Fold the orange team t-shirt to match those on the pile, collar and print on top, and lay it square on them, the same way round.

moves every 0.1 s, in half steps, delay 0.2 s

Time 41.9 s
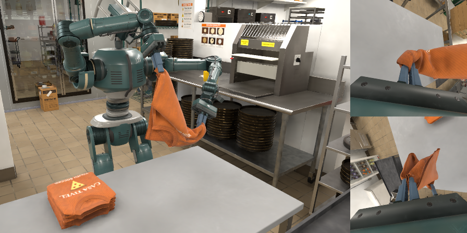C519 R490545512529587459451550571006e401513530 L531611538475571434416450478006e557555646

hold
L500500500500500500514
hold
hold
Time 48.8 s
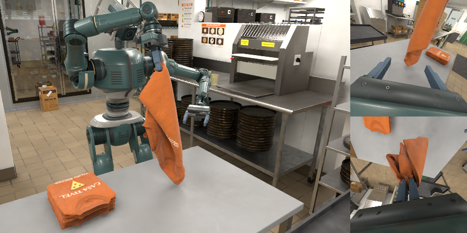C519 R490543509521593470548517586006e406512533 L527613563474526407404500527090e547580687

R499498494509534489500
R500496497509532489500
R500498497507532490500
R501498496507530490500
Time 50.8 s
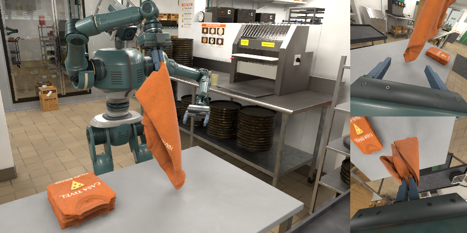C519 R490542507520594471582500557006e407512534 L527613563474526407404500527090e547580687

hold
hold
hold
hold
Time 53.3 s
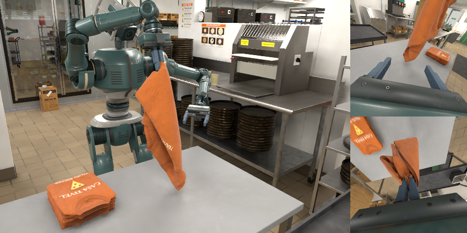C519 R490542507520594471584499554006e408511534 L526613563474526407404500526090e547580687

R506498499506530489500 L488494499498498499500
R507500498505530491500 L488496499499496502500
R507500498505530491500 L488496499
R506500499506530489500 L490496500497498500496
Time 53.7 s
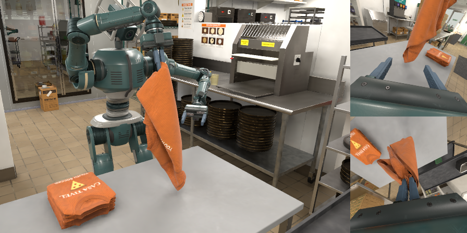C519 R491542507520594471594490533006e409511535 L524612563476524406403501524084e548579687

R506498499506530489500 L490498500497498500500
R506498499506528489500 L488498499
R507500500505528491500 L490496497500496500500
R507500498505530491500 L490496497498496499496
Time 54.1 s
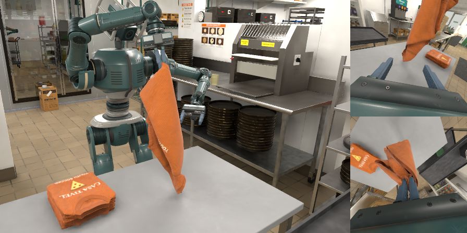C519 R493542507520593470598482511006e410510536 L522612563478523405403500522080e548579686

R507500498506530489500 L490496500497496500500e497508500
R506498499506530489500 L487498500
R506500499506530489500 L488498499499498502500
R507500498506530489500 L488496499498498499497
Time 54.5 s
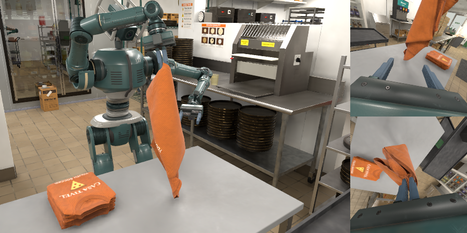C519 R494542506521593470596475489006e411510537 L519611562481522404402500520076e549578685

R507500498506530489500 L488496499498496499500
R506500499506528489500 L487496497
R506500499504528488500 L487498497499496502500
R504502498504528488500 L487496497499496502496
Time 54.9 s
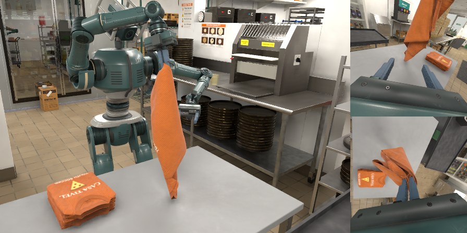C519 R496542506521593469589469467006e413510537 L517610562483521404402500518073e549579684

R504502498506528489500 L486498499500496500500
R506500499506528489500 L487496497498496499500
R506500499506530489500 L487498497
R506500499506530489500 L486498499499498502497
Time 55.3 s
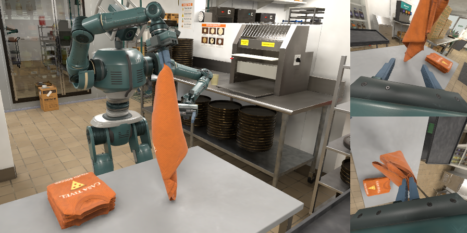C519 R497542506522592468577463448006e413509538 L514609562485520403401500515069e549580683

R506500499506528489500 L486496499499496502500
R506500499506528489500 L487496497500496500500
R506500499506528489500 L487496497498496499500
R506500499506528489500e504492508 L487498497498496499497
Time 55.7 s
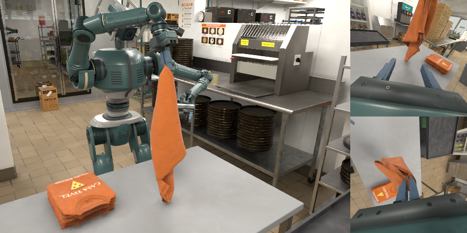C519 R498543506523592467561461431006e414509539 L511609561488519403401500512066e549582681

R506500499504528488495 L486498499
R504500498504528488500 L487496497500496500500
R504502498506528489500 L487496497499496502500
R507502498506528489500 L487498497499496502496
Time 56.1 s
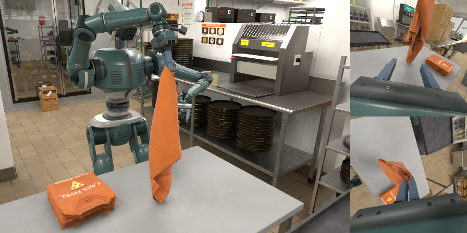C519 R499543505523591466541459418005e415508540 L508608561490518402400500510063e549584679

R506502499506528489500 L487498497498496499500
R506500499506526489500 L487498497
R503498500503518492500 L490498500
hold
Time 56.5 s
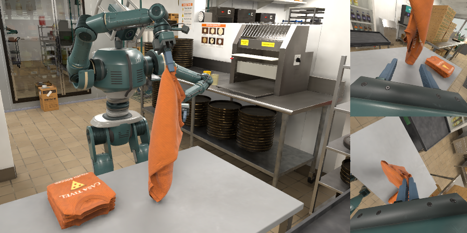C519 R500543505523591465520460410004e416508541 L506608560493518402400500507059e549587677

hold
hold
hold
hold
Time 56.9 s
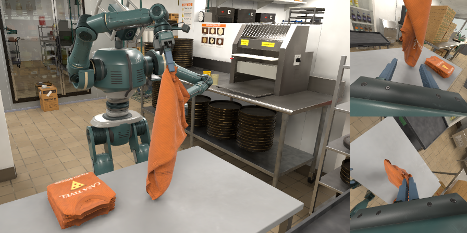C519 R501543505524591465512461409004e416508541 L504607560494517402400500506059e549587676

hold
hold
hold
hold
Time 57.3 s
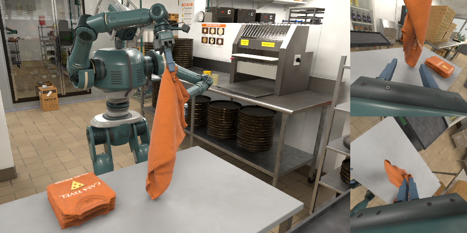C519 R501543505524591465512461409004e416508541 L504607560494517402400500507059e549587676

hold
hold
hold
R500500500
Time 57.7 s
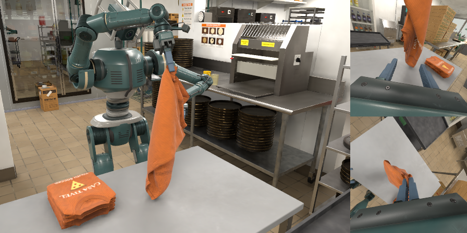C519 R501543505524591465512461409004e416508541 L504607560494517402400500507059e549587676

hold
hold
hold
hold
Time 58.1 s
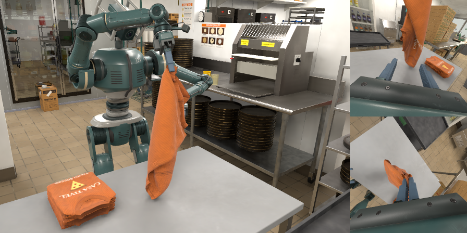C519 R501543505524591465512461409004e416508541 L504607560494517402400500507059e549587676

hold
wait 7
L520500480497502500497
L541500463496506502496
L550502455496510502500
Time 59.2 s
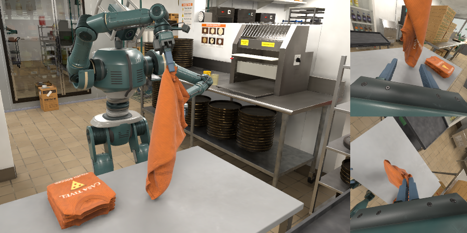C519 R501543505524591465512461409004e416508541 L504607560493517402400500507059e549587676

L546502457496510502497
L536500450494512501500
L524502443494512501500e506512456
L519504439494514501500e506512449
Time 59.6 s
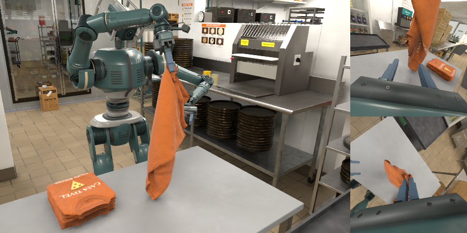C519 R501543505524591465512461409004e416508541 L514608550487514402401499513052e550587674

L517504442497512500500e501518453
L511502466500508500500e498516473
L504500488500502500497e499506492
L500500500
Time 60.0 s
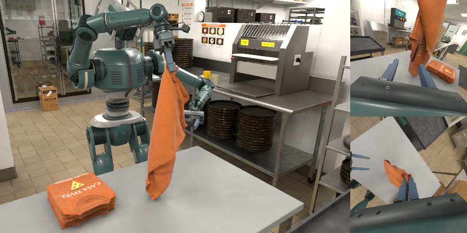C519 R501543505524591465512461409004e416508541 L518608538477510403403500523052e551591664

hold
hold
hold
hold
hold
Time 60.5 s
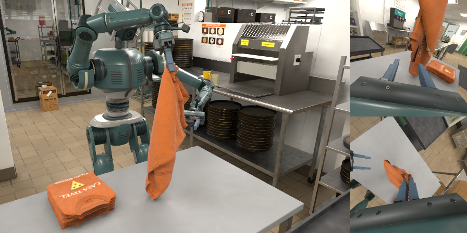C519 R501543505524591465512461409004e416508541 L519608538477511403403500523049e550591663

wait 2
L494528498506500499500
L486556495512498497503
L483570492515496497500
L485568493515496497500
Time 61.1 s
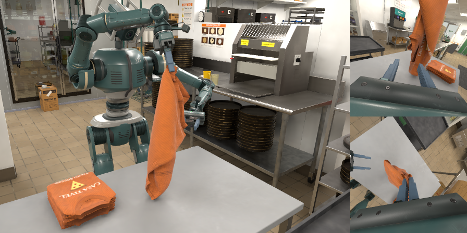C519 R501543505524591465512461409004e416508541 L518610538477512403403500523049e551592662

L484570495516498495500
L486568495516496495500e507484458
L486568495518496496500
L486562495515496497503
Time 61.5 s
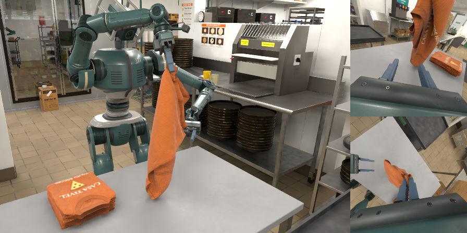C519 R501543505524591465512461409004e416508541 L515625536480524405402500521052e551591656

L490540497510498497500
hold
hold
hold
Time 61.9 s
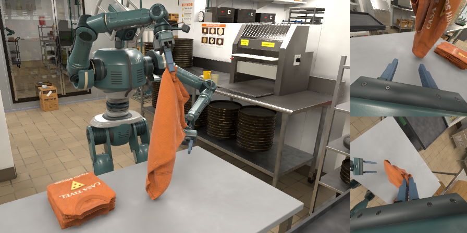C519 R501543505524591465512461409004e416508541 L512637535483534407402500518055e551590648

hold
hold
L489500471496506502500
L477500442492514504497
L471502430489516504500
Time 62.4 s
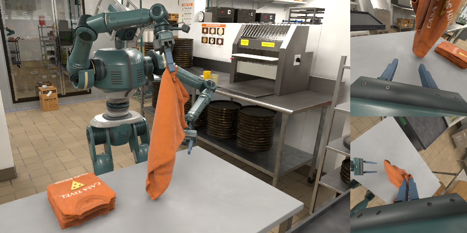C519 R501543505524591465512461409004e416508541 L512637534483534407402501518055e552590648

L471502430489516504500
L471502430490516503500
L473502434490514503500
L477506444
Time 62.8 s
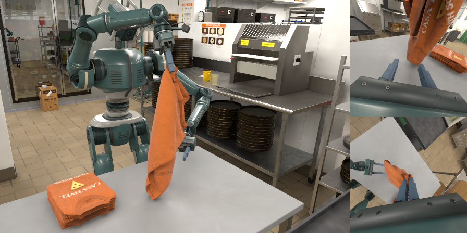C519 R501543505523591465512461409004e416508541 L506637519471526408405499530052e545599639

L481510455497502500497
L485508458
L483512459500500500496
L485510458
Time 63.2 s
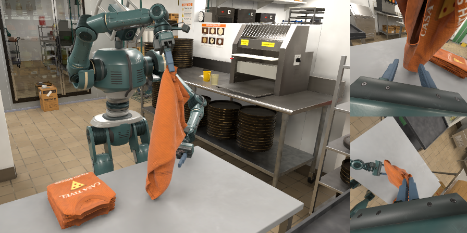C519 R501543505524591465512461409004e416508541 L501639507466522409406500535049e536608630

L485510461
L491506475
L496502492
hold
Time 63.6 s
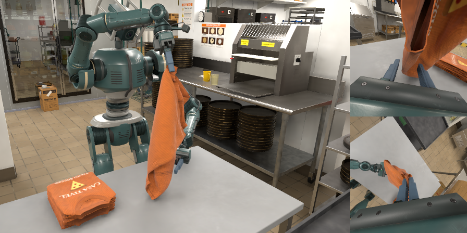C519 R501543505524591465512461409004e416508541 L498641499466522409406500535048e529611622

hold
hold
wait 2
L497496498489500504494e470532510
L496494495478500509488
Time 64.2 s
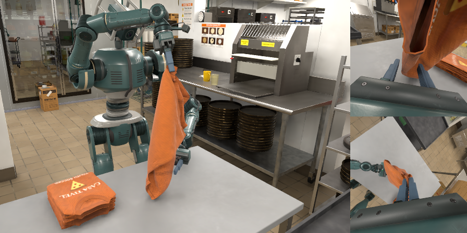C519 R501543505524591465512461409004e416508541 L498641499466522409406500535048e528611621

L498500499473500512500
L500498500473500509500
L500500500482498507500
L500500500
